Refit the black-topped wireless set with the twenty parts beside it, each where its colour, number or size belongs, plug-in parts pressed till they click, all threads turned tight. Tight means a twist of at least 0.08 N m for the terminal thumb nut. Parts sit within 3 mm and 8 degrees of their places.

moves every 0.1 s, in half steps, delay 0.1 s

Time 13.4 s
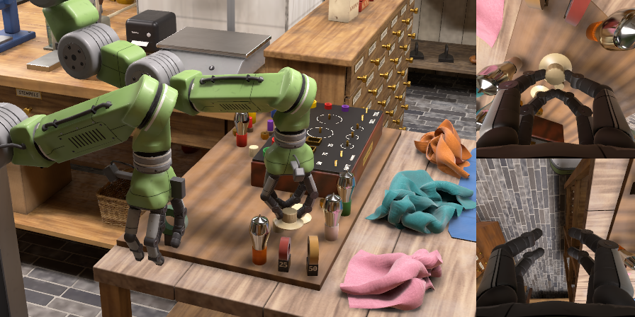C525 R469663521500600500538500592040t518472646i518528646m482528646r482472646e400623547 L527677585499600507401500486022t518518645i518480646m482496645r482504645e460622618

L529448622
L531458628
L530468632
L532474632
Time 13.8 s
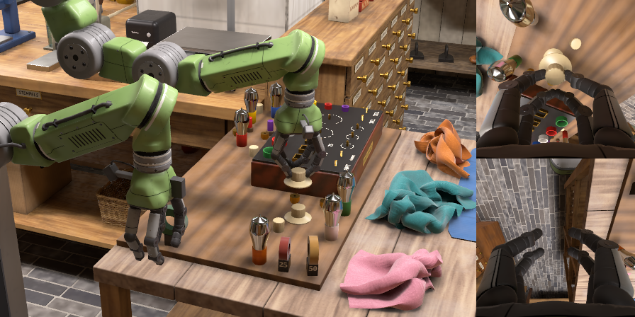C525 R469662521500600500538500592040t518472646i518528646m482528646r482472646e400623547 L534666613499600506401500486022t518518645i518480646m482496645r482504645e462620632

L530480632
L530482630
L530486632
L532486632
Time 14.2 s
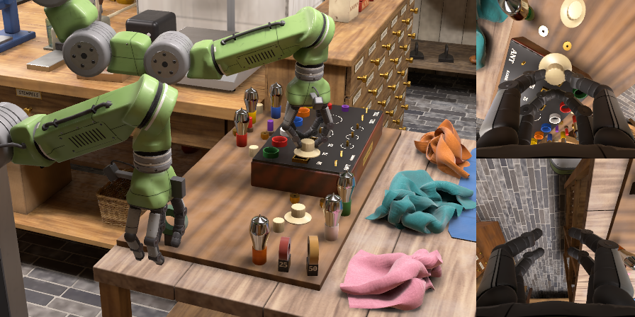C525 R469662521500600500538500592040t518472646i518528646m482528646r482472646e400623547 L541663640499600506401500486022t518518645i518480646m482496645r482504645e467618643

L530490632
L530492630
L529498622
L526502612
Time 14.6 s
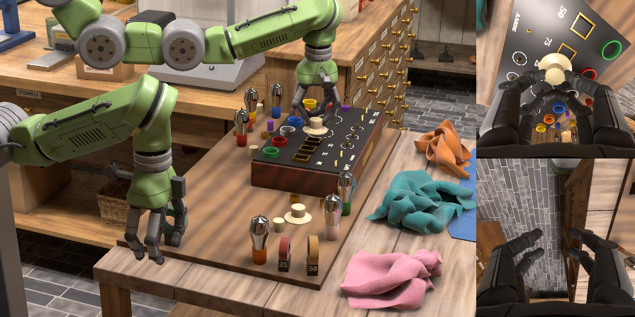C525 R469662522500600500538500592040t518472646i518528646m482528646r482472646e400623547 L547662664498600506401499486022t518518645i518480646m482496645r482504645e472615653

L519510589
L514516565
L508522535
L501524512
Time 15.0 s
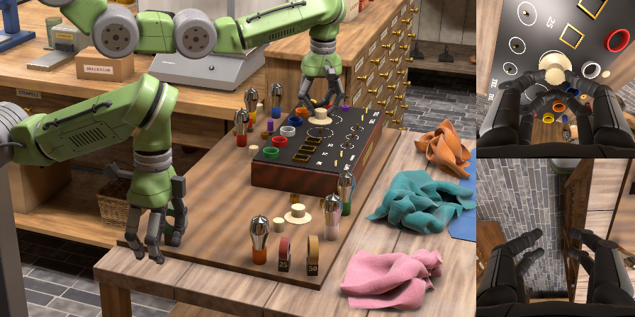C525 R469662522500600500538500592040t518472646i518528646m482528646r482472646e400623547 L552666682498600506401499486022t518518645i518480646m482496645r482504645e477612663

hold
L496504498
L496498498500500498500
hold
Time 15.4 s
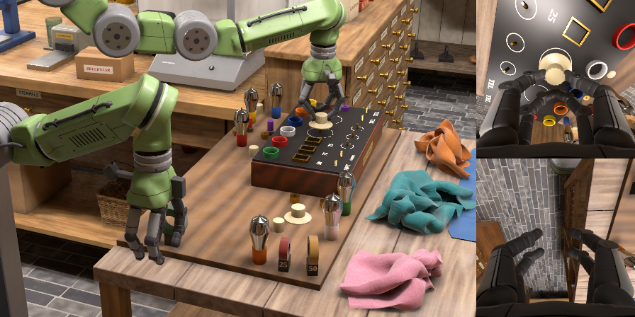C525 R469662521500600500538500592040t518472646i518528646m482528646r482472646e400623547 L552668683499600507401500486022t518518645i518480646m482496645r482504645e477613663

hold
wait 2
L496496496
L496494496
hold
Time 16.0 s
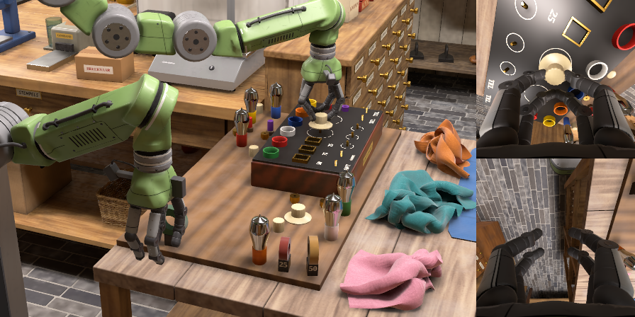C525 R469662522500600500538500592040t518472646i518528646m482528646r482472646e400623547 L552668682499600507401500486022t518518645i518480646m482496645r482504645e476613663

hold
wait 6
L496500498
L496502500500500498500
L496506500
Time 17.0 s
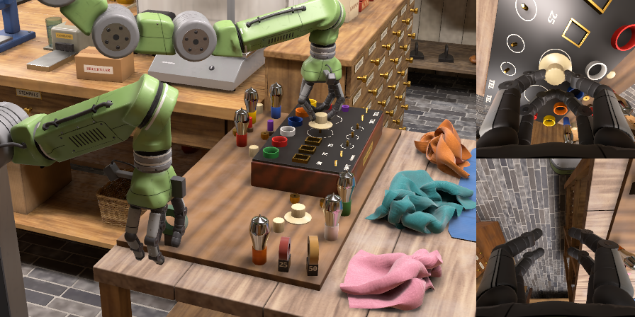C525 R469662522500600500538500592040t518472646i518528646m482528646r482472646e400623547 L552668682499600507401500486022t518518645i518480646m482496645r482504645e476614663

L496508500
L496510498
L496508498
L496506498
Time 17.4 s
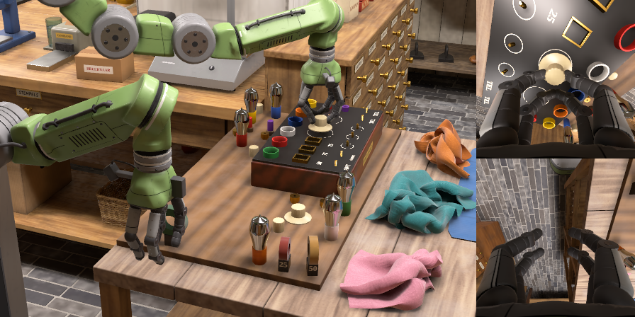C525 R469662522500600500538500592040t518472646i518528646m482528646r482472646e400623547 L552670682500600507401501486022t518518645i518480646m482496645r482504645e476615663

L496506500
L496506500
L496510500
L496518498
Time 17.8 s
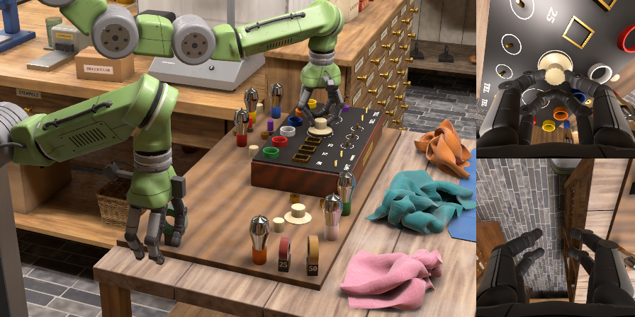C525 R469662522500600500538500592040t518472646i518528646m482528646r482472646e400623547 L552672682500600507401501486022t518518645i518480646m482496645r482504645e476616663

L498524498
L496530498
L496536498t500464478
L496536500
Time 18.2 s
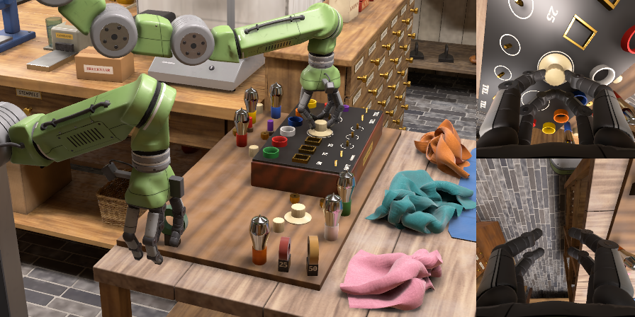C525 R468662521500600500538500592040t518472646i518528646m482528646r482472646e400623547 L552673682501600507401502486022t518517645i518480645m482496645r482504645e476616663

L498532500
L496520500
L496506498
L496496498
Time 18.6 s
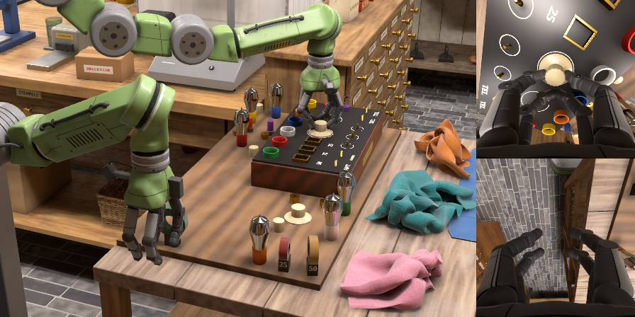C525 R468662521500600500538500592040t518472646i518528646m482528646r482472646e400623546 L552673682501600506401502486022t518518645i518480645m482496645r482504645e476616663

L496490498
L496488498
Lt500463477i500550463
hold
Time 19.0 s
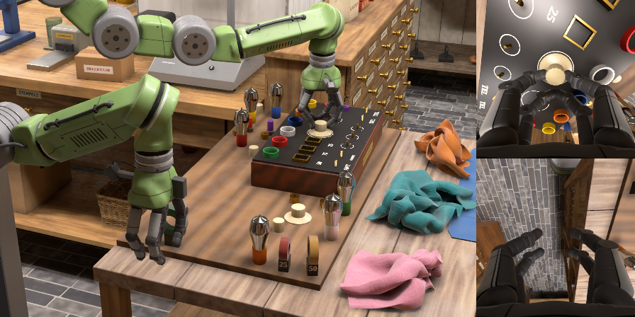C525 R469663522500600500538500592040t518472646i518528646m482528646r482472646e400623547 L552673682500600507401501486022t518518645i518480645m482496645r482504645e476616663

hold
hold
Lt500479491i500530486m500529482r500471482
Lt500499500i500501500m500501500r500499500
Lt500501500i500499500m500499500r500501500
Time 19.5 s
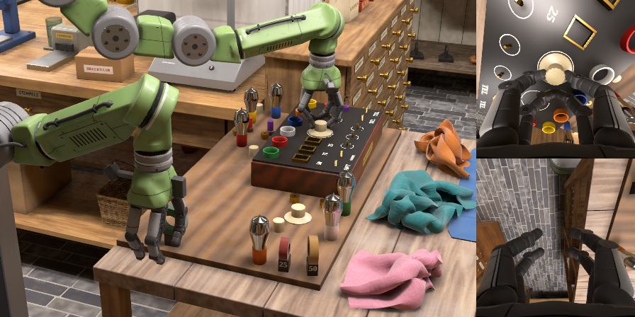C525 R469662522500600500538500592040t518472646i518528646m482528646r482472646e400623547 L552673682500600507401501486023t518519645i518480646m482495646r482505646e476616663

L496492498500500500500t500501499
Lt500501499i500499499m500499499r500501499
Lt500502499i500498499m500499499r500501499
Lt500509501i500491500m500488500r500512500
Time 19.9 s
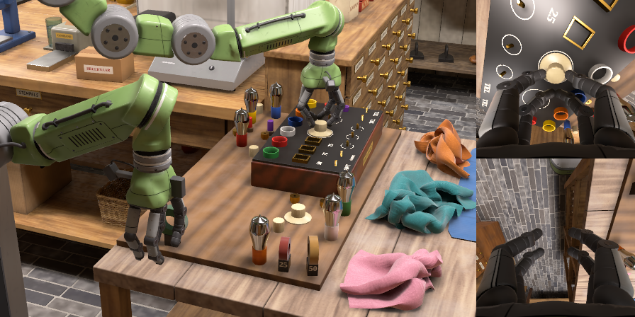C525 R469662521500600500538500592040t518472646i518528646m482528646r482472646e400623547 L552672682500600507401501486028t518521645i518477646m482493646r482507646e476615663

L496500500t500509501m500482500r500518500
Li500494501m500483501r500517501
Lt500501501i500499501
L494488500t500498500i500502500
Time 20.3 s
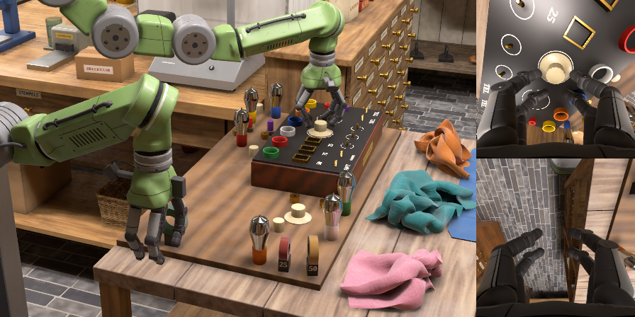C525 R469662522500600500538500592040t518472646i518528646m482528646r482472646e400623547 L552672682500600507401501486044t518530646i518470646m482478646r482522646e476615663

L494474500500498500500t500497500i500503500m500498500r500502500
L488466505500486500500t500498500
L475468515500466500500m500499500r500501500
L458476526500442500500t500497500i500504500m500502500r500498500
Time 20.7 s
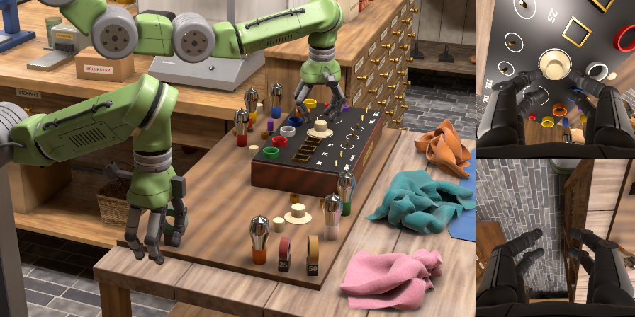C525 R469662522500600500538500592040t518472646i518528646m482528646r482472646e400623547 L550667683499600507402501479039t518527646i518472646m482474647r482526647e475614663

L442488537500420500500t500492498i500513497m500514496r500486496
L431498544500406500500t500499500i500501500m500502500r500498500
L427504548498400502500t500493498i500510497m500510497r500490497
L429510548498398502500t500502502i500496502m500495502r500505502
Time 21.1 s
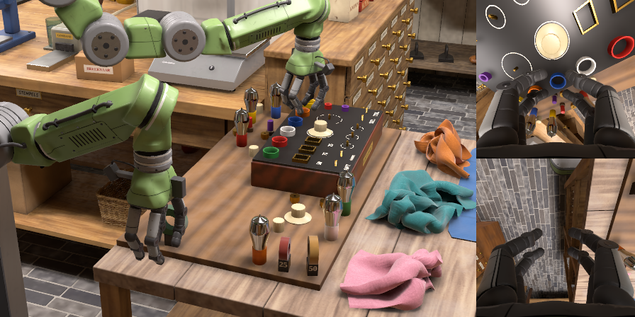C525 R469662522500600500538500592040t518472646i518528646m482528646r482472646e400623547 L541665690497600506423501436026t518522645i518480645m482481645r482519645e469614666

L429514548500398502500i500497501
L429524546500398500500
L429534546500398500500t500501500
L438548540500410502500
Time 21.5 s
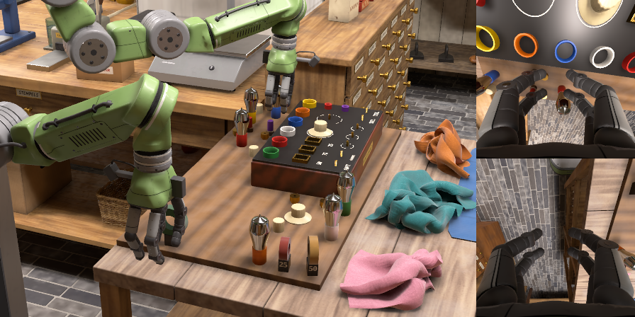C525 R469662522500600500538500592040t518472646i518528646m482528646r482472646e400623547 L524670701494600500495500400031t518524647i518477646m482477647r482523647e456615671

L452560531500430502500
L469562520500456500500
L483550509500478500500
L494532502
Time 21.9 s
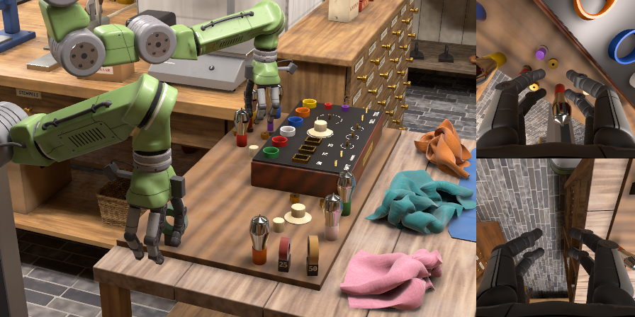C525 R469662522500600500538500592040t518472646i518528646m482528646r482472646e400623547 L516682707494600497538500408032t518524647i518476646m482477647r482523647e451620673

Le500552498
L498502498
Le498546500
hold
